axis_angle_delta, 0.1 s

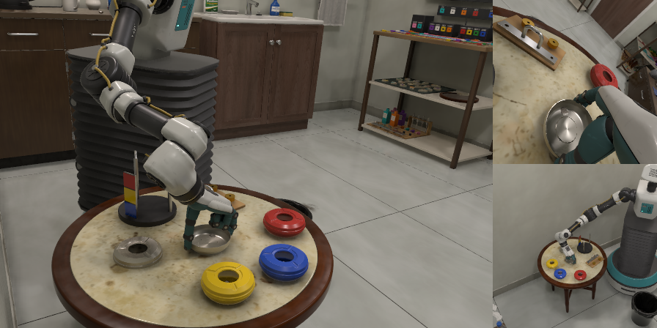R 445 -518 527, 1 1 -100, 50 86 2, 91, tips 14 -6 124, 23 102 126, 6 100 126, -10 43 56, -22 42 51. Base. Camera 755 -1259 1030, -28 88 -38, 94 33 6

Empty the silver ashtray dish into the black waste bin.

position: 0.0 0.0 0.0; rotation: -1.00 0.01 0.00 0.1; gripper: 9.5; thumb: 0.0 -0.3 0.0; index: 0.0 0.2 -0.1; middle: 0.0 0.3 0.0; ring: 0.0 0.0 0.0; little: 0.1 -0.1 0.1
base: 0.0 0.0 0.0
